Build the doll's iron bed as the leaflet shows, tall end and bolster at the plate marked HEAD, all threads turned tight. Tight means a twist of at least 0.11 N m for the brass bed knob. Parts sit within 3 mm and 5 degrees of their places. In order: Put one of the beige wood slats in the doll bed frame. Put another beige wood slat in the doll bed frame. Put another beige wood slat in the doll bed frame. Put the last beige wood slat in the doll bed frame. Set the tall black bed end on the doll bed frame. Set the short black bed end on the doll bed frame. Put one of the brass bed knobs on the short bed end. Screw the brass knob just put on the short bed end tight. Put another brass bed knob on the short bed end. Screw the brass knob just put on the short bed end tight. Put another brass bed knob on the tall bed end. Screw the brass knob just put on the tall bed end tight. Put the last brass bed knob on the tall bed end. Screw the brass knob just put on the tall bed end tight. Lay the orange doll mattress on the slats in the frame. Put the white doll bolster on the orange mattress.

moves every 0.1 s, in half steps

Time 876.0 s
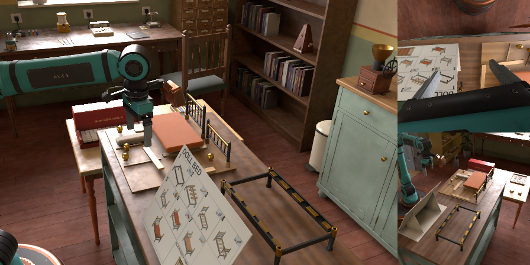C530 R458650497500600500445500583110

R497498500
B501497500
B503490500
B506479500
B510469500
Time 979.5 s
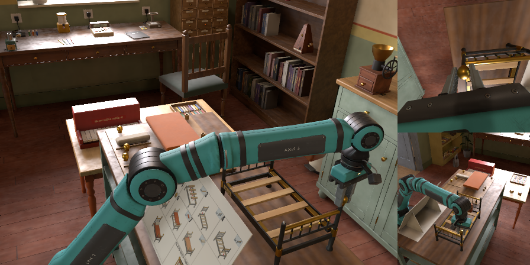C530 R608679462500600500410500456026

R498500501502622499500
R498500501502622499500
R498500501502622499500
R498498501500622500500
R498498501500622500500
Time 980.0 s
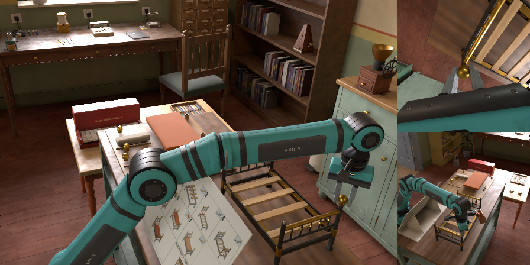C530 R608679462500600500413500549026

R498498501499622498500
R497498500499620498500
R497498500499620498500
R497498500499620498500
R497498500499622498500
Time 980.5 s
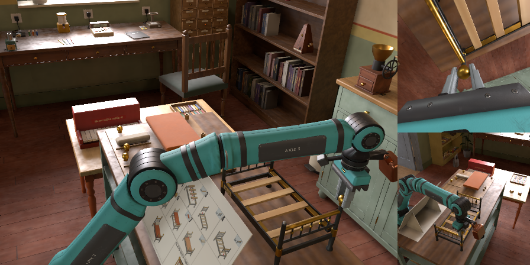C530 R608679462500600501491499600026

R497498500499622498500
R497498500499620498500
R497498500500620500500
R497498503500620500500
R498498501500622500500
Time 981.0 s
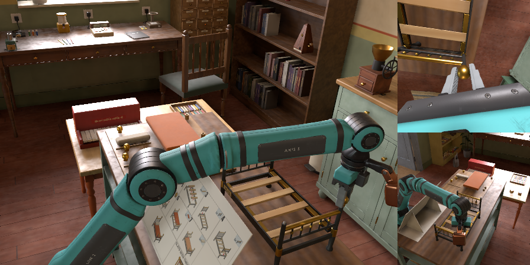C530 R608679462500600501577500564026

R497498503500622500500
R497498500500620500500
R497498500500620500500
R497498500500620500500
R497498500500622500500
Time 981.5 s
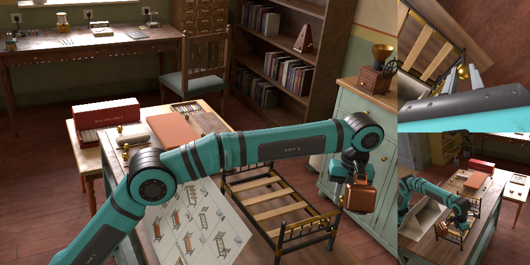C530 R608679462500600500596500473026

R497498500500618500500
R496498501500604500500
R496498501500582500500
R496498501502550499500
hold
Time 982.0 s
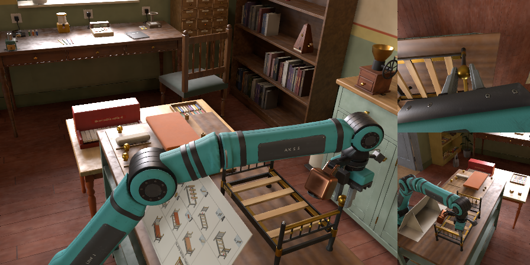C530 R608679462500600500552500415026

R497498500500506500500
hold
R497498500500500500500
R497498500500500500510
hold
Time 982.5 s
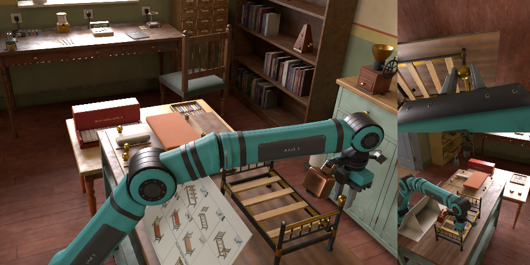C530 R608679462500600500550500413036

hold
hold
R496496501500494500500
R496496501500474500500
R497496500500446500500
R497496500500414500500
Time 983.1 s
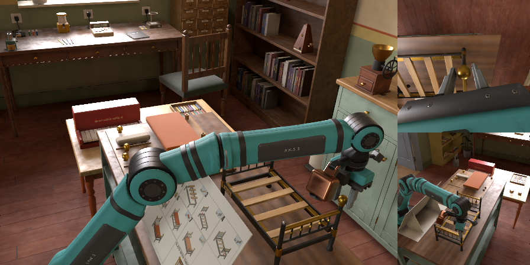C530 R608679462500600500562500422036

R497498500500392500500
R496498501500382500500
R497496503499378498500
R498496501499378498500
R497496500500378497500
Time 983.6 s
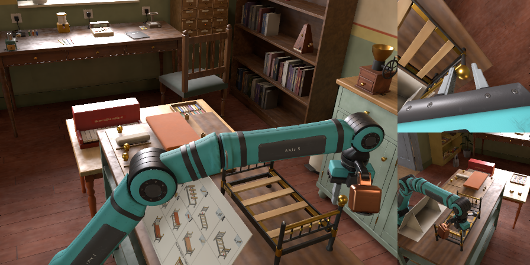C530 R608679463500600500600500502036

R497496500500378500500
R496496501500376500500
R497496503500376500500
R497498500502378499500
R497496500502378499500
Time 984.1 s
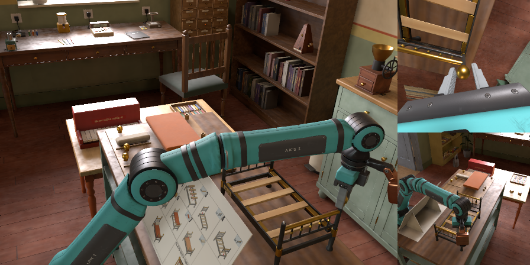C530 R608679463499600500554500584036

R497496500500378497500
R496496501500378497500
R497496500500378500500
R497496500500378500500
R498498501500376500500
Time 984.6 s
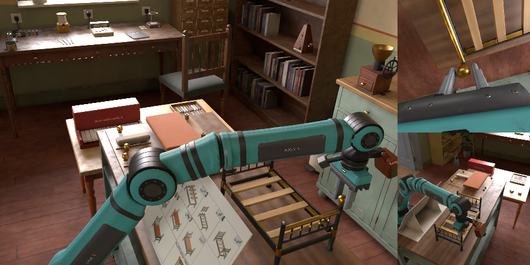C530 R608679462500600500460500592036

R496498501500376500500
R497496500500378500500
R497496500500378500500
R497496500500378500500
R497496500500378500500
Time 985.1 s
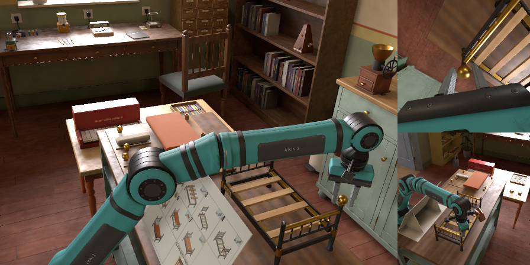C530 R608679462500600500402501517036

R497498500500380500500
R497498500500394500500
R497498500500416500500
R498496501500450500500
R498496501498478501500
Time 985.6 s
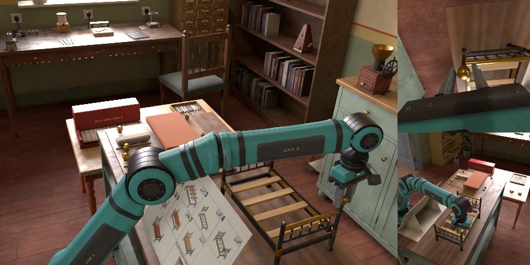C530 R608679462501600500417501445036

hold
hold
hold
R496496501500500500464
hold
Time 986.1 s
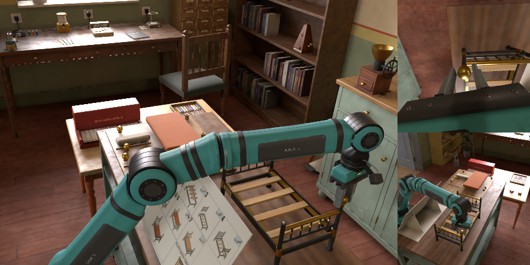C530 R608679462500600500418500443033

hold
R497498500
R497498500500504500500
R497498500500526500500
R497498500500554500500
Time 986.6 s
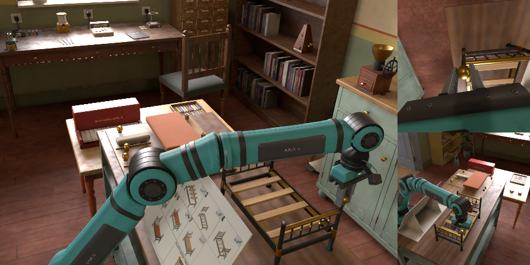C530 R608679462500600500413500451026

R497498500500586500500
R497498500500608500500
R497498500502618499500
R496498501500622500500
R496498501500622500500
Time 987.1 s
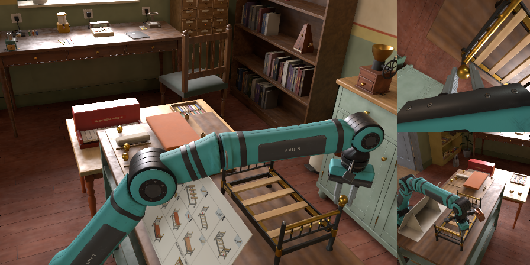C530 R608679462500600500406500535026

R496498501500622500500
R497498500500622500500
R497496500500622500500
R497496500499624498500
R497496503499624498500
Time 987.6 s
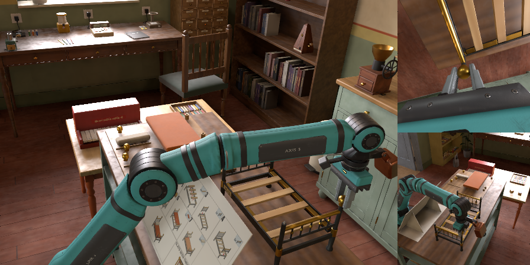C530 R608679462499600500468499595026

R497496503499622498500
R497496503500622500500
R497496500500622500500
R497496500500624500500
R497496500499622498500
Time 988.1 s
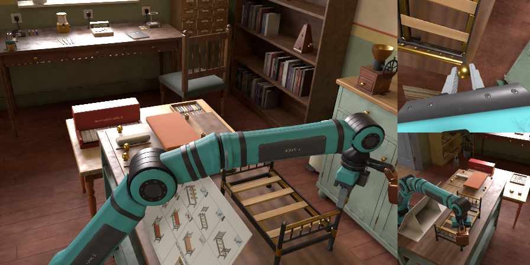C530 R608679462500600500561500579026

R496496501499622498500
R496496501500622500500
R497496500500624500500
R498496501500624500500
R498496501500622500500
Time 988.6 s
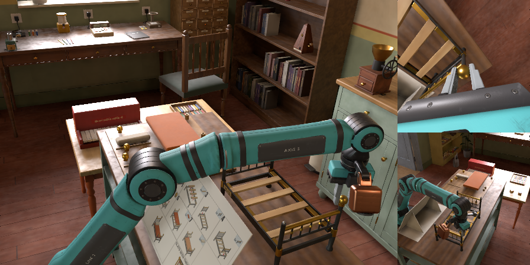C530 R608679462500600500599500483026

R498496501500622500500
R497496500500620500500
R497496500500606500500
R497496500500584500500
R497496500500552500500
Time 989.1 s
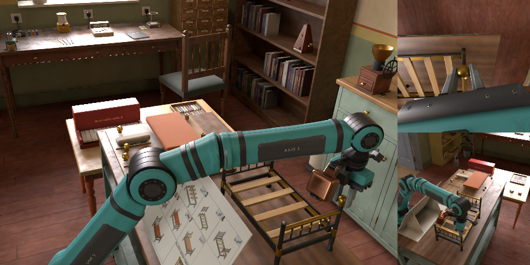C530 R608679462500600500554500416026

hold
hold
hold
hold
R496496501500500500510
hold
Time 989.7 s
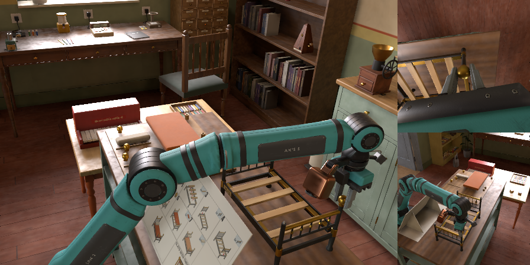C530 R608680462500600500550500413027

hold
hold
R498498501500486500500
R498496501500460500500
R497496500500430500500
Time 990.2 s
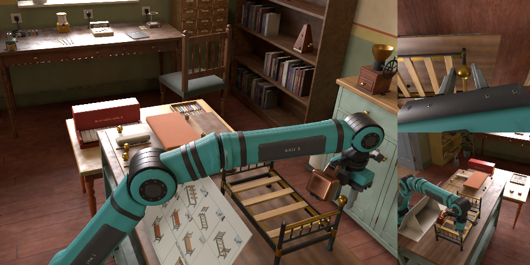C530 R608679462500600500558500418036

R497496500500402500500
R497496500500386500500
R496498501499378498500
R496498501499378498500
R496496501500378497500
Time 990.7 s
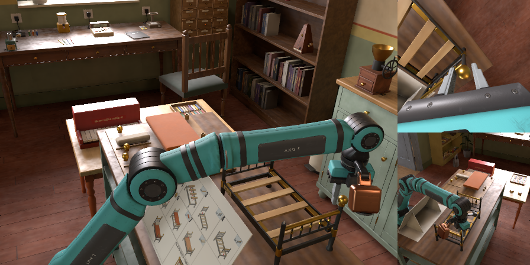C530 R608679462500600500600500501036

R497496500500378500500
R497496500500376500500
R498496501500376500500
R497496500502378499500
R497496500502378499500
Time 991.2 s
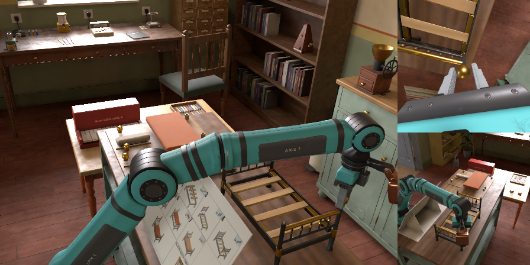C530 R608679462499600500562500578036

R497498500500378497500
R496498501500378497500
R496496501500378500500
R497496500500378500500
R498496501500376500500
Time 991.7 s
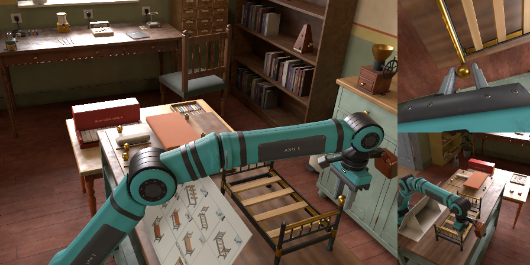C530 R608679462500600500460500592036

R497498500500376500500
R497496500500378500500
R497496500500378500500
R497496500500378500500
R497496500500378500500
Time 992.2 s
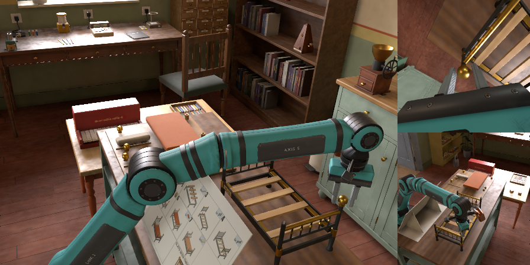C530 R608679462500600500402500517036

R498498501500378500500
R498498501501386502500
R497498503501404502500
R497496500500432500500
R497496500500464500500
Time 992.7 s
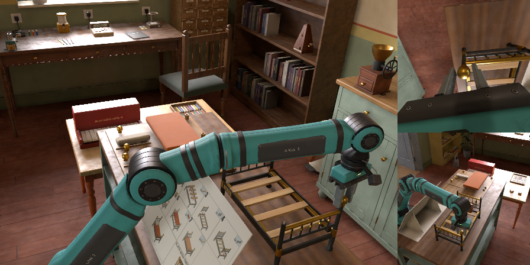C530 R608679462500600500417501445036

hold
hold
hold
R496496501500502500464
hold
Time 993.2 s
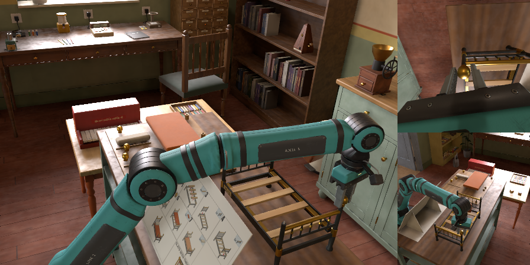C530 R608679462500600500418500443026

hold
hold
R497496500500504500500
R497496500500526500500
R497496500500554500500
R496496501500584500500
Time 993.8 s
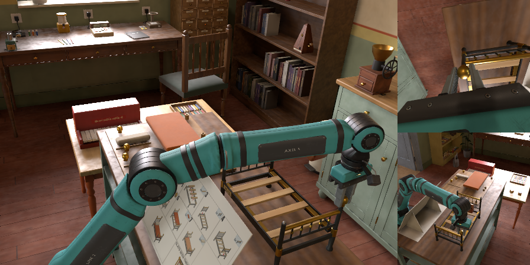C530 R608679462500600501410500456026

R496496501500606500500
R496496501500618500500
R497496500500622500500
R497496500500622500500
R497496500500622500500
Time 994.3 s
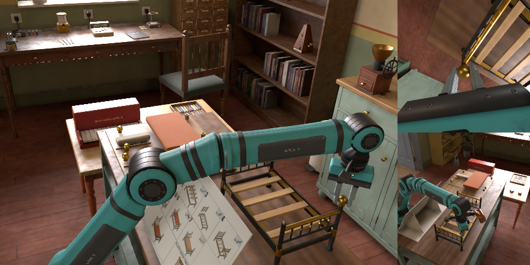C530 R608679462500600500410500544026

R496496501500622500500
R496496501500624500500
R496496501500624500500
R497496500500622500500
R498496501500622500500
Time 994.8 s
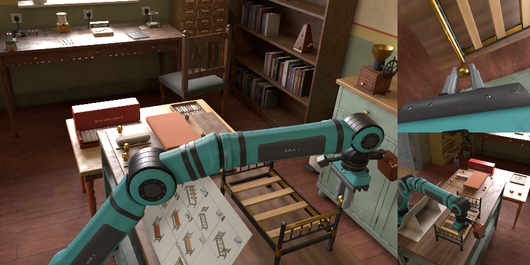C530 R608679462500600501487499599026

R498496501500622500500
R497496503500624500500
R496496501500624500500
R496496501500622500500
R497496500500622500500
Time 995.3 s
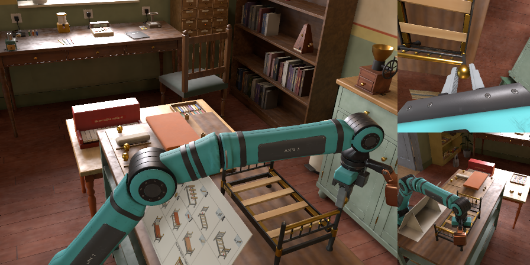C530 R608679462500600500575500566026

R497496500500622500500
R498496501500622500500
R498496501500622500500
R498496501500624500500
R497496500500624500500
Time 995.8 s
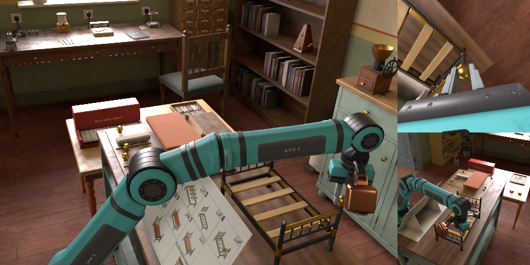C530 R608680462500600500599500484026

R496496501500620500500
R496496501500604500500
R497496500500584500500
R497496500500552500500
hold
